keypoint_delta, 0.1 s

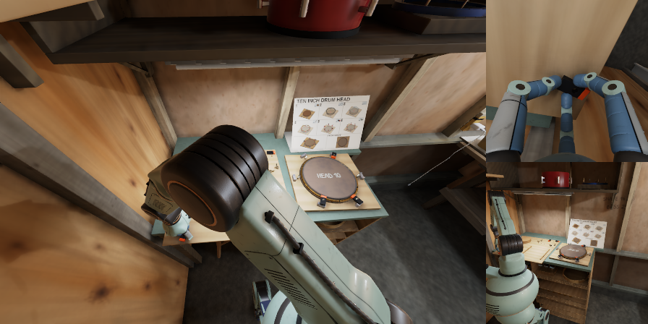R -236 685 207, 0 100 -1, -18 -1 -98, 22, tips 0 -18 146, 17 9 146, -17 9 146. Base. Head -5 50. Camera 708, 0 77 64, 100 0 0

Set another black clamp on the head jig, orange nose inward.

R500500500497500485503500515t500504498i493497497m507497498 B500500500 E500500
